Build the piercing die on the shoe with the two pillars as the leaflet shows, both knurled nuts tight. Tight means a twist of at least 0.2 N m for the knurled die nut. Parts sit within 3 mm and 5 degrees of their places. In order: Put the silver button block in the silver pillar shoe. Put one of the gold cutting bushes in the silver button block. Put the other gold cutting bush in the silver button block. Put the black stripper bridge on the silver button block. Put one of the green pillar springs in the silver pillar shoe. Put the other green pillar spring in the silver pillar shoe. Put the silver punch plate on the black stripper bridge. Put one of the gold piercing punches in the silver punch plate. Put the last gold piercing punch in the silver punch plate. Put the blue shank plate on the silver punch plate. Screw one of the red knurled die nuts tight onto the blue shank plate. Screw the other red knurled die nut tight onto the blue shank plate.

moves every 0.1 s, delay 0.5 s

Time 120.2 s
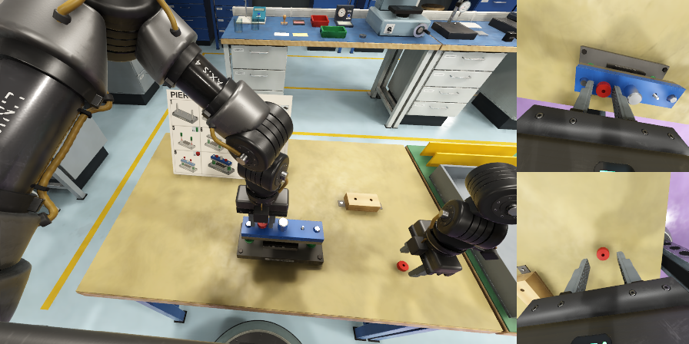C549 R601647301500600501492501400050e650550279 L505628319500600500600500490034e462513325

L500500500500435500500
L500500500500434500500
L500500500500434500500e496508504
L500500500501434500500
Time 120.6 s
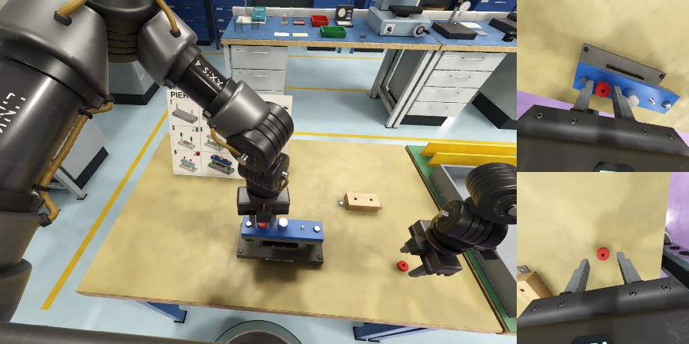C549 R601647301500600501492501400050e650550279 L505628319500600500598500521034e461514326

L500500500501434500500
L500500499500434500500
L499500500500435500500e495508504
L499500500500435500500
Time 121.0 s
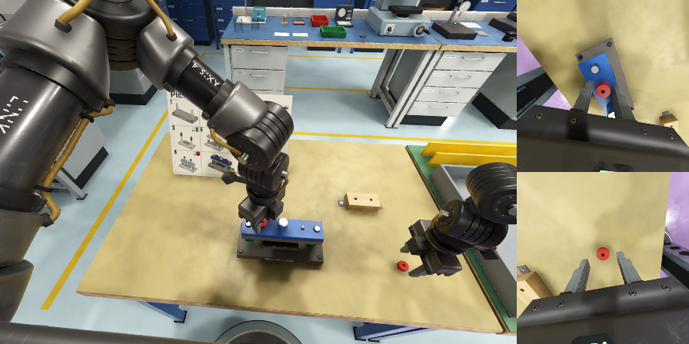C549 R601647301500600501492501400050e650549279 L505628319500600500546500589034e459517328

L500500500500435500500
L500500500500435500500e498508503
L500500500500435500500
L500500499500435500500
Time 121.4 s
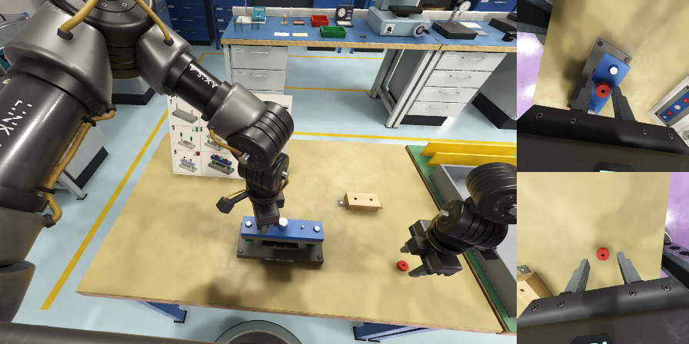C549 R601647301500600501492501400050e650549279 L505627319500600500459500591034e457521330

L500500500500434500500
L500500500500434500500e499508502
L500500500500434500500
L500499500500435500500
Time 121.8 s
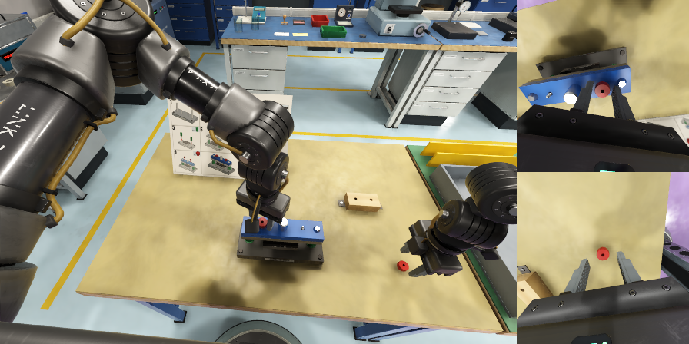C549 R601647301500600501492501400050e650549279 L505628319500600500404500527034e455524331

L500500500500435500500
L499500500500434501500e499507502
L499500500500434500500
L500500499500434500500
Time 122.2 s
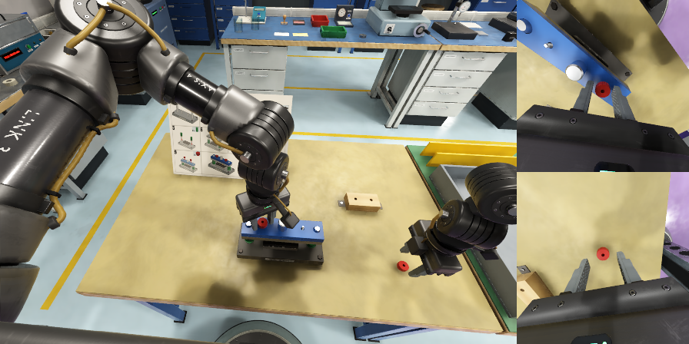C549 R601647301500600501492501400050e650549279 L505628319500600500419500441034e454528332

L500500499500439500465
L500500500500459500500
hold
L500500500500496500500
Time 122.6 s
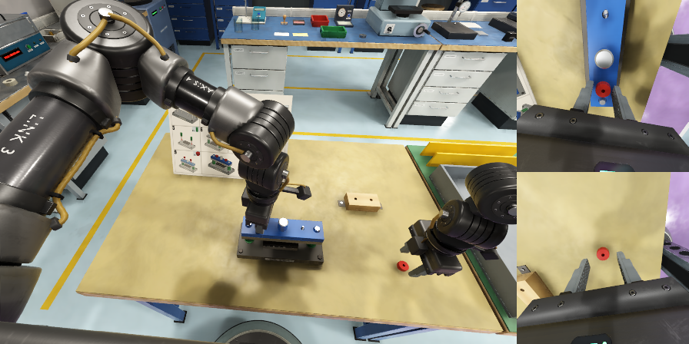C549 R601647301500600501492501400050e650549279 L505627319500600500495500400034e453531334

L500500500500504500500e501496499
L500500500500525500500e503494498
L500500500500548500500
L500500500500562500500
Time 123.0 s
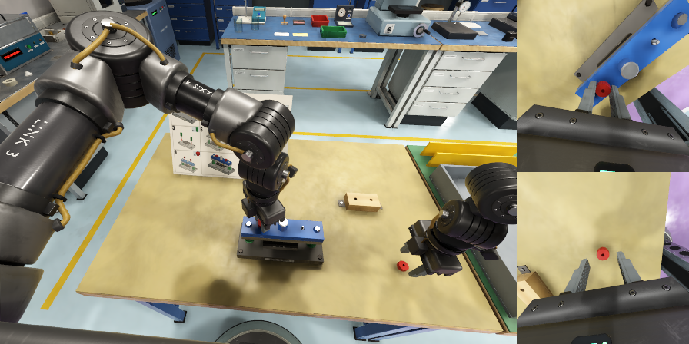C549 R601647301500600501492501400050e650549279 L505627319500600500551500414025e452534334

L500500500500566500500e503490497
L500500500500565500500
L500500500500565500500
L500500500500565500500e504491497
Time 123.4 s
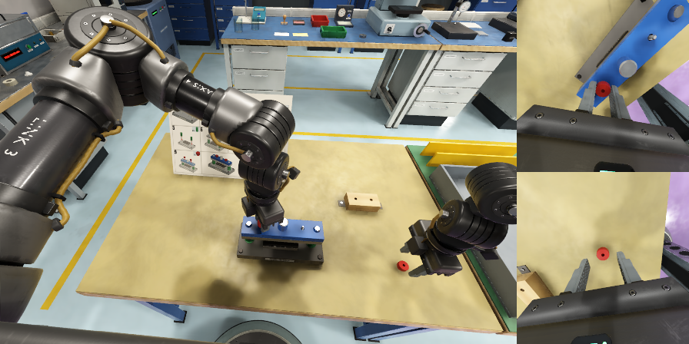C549 R601647301500600501492501400050e650549279 L505627319500600500523500403025e453532334

L500500500500566500500
L500500499500566500500
L500500499500566500500e505491496
L499500499500566500500
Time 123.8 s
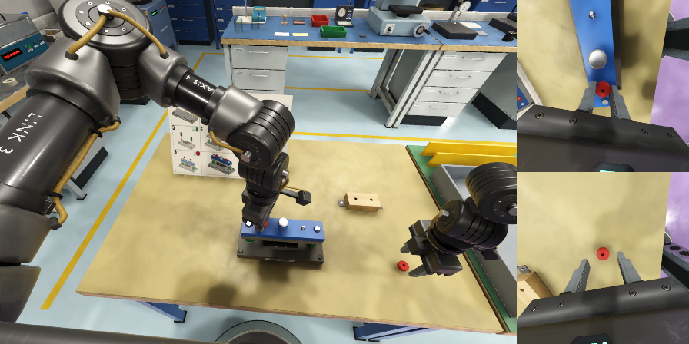C549 R601647301500600501492501400050e650549279 L505627319500600500439500421025e453529333

L499500499500566500500
L499500499500565501500e506491496
L499501499500566501500
L499501500500566500500
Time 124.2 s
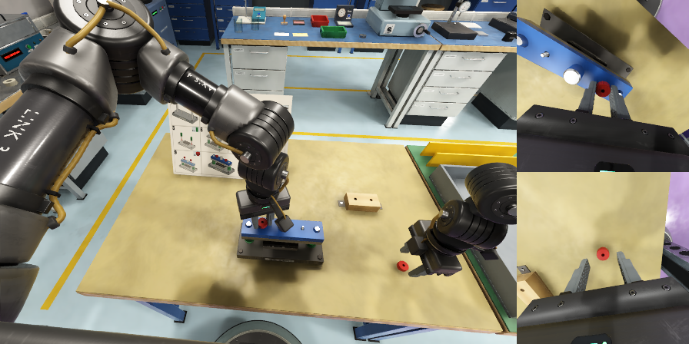C549 R601647301500600501492501400050e650550279 L505628319500600500400500498025e455526332

L499501500500566500500e505490495
L499501500500566500500
L499501500500566500500
L499501500500566501500
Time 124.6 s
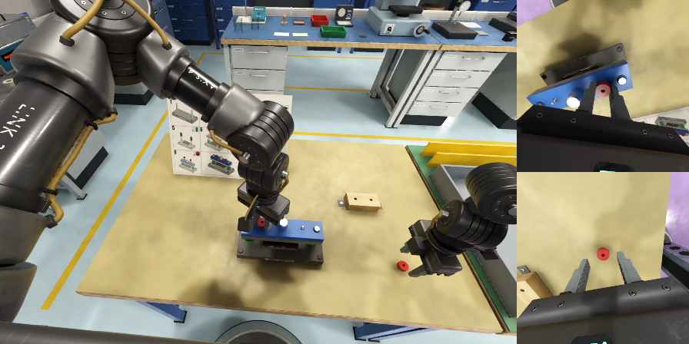C549 R601647301500600501492501400050e650550279 L505628319500600500435500576025e457522330

L499501500500566501500e507491495
L499501500500565500500
L499501500500565500500
L499501500500565500500e507491494
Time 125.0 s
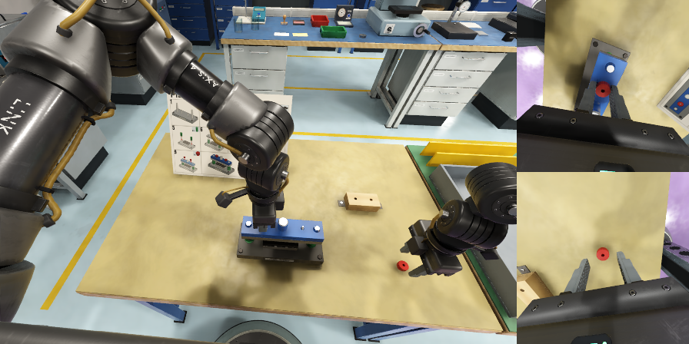C549 R601647301500600501492501400050e650549279 L505627319500600500519500598025e458518329

L499501500500562500500
L499501500500541500500
L499501500500518500500
hold
